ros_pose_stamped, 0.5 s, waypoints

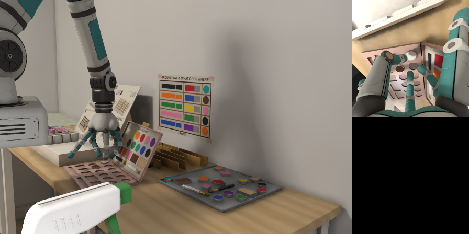R 372 270 48, 0 0 -100, 51 -86 0, 34, tips 0 -25 146, 111 -36 131, 15 20 146, -15 20 146, -113 -36 129. Base. Camera 111 -809 347, 44 89 -15, 90 -44 2
pose: {position: {x: 0.3717, y: 0.2700, z: 0.0477}, orientation: {x: -0.965, y: -0.263, z: 0.002, w: 0.001}}
gripper: {position: 0.0341}
thumb: {thumb_x: 0.0000, thumb_y: -0.0249, thumb_z: 0.1465}
index: {index_x: 0.1106, index_y: -0.0358, index_z: 0.1313}
middle: {middle_x: 0.0153, middle_y: 0.0200, middle_z: 0.1463}
ring: {ring_x: -0.0151, ring_y: 0.0201, ring_z: 0.1465}
little: {little_x: -0.1130, little_y: -0.0364, little_z: 0.1290}
base: {forward: 0.0000, left: 0.0000, turn_left: 0.000}

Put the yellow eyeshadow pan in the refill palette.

pose: {position: {x: 0.3562, y: 0.1429, z: 0.0695}, orientation: {x: -0.844, y: -0.536, z: -0.001, w: 0.002}}
gripper: {position: 0.0339}
thumb: {thumb_x: 0.0000, thumb_y: -0.0243, thumb_z: 0.1465}
index: {index_x: 0.1129, index_y: -0.0367, index_z: 0.1289}
middle: {middle_x: 0.0157, middle_y: 0.0201, middle_z: 0.1464}
ring: {ring_x: -0.0149, ring_y: 0.0201, ring_z: 0.1465}
little: {little_x: -0.1133, little_y: -0.0370, little_z: 0.1287}
